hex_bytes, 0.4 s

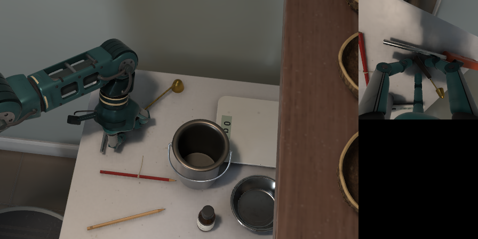R -104 1163 559, 10 98 15, 30 -18 94, 33, tips 0 -24 153, 22 13 152, -22 13 152. Camera 1183, 2 90 45, 100 -2 0

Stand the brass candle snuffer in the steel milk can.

8097FD832800800800E208008537FD7B47D880084C7D8800
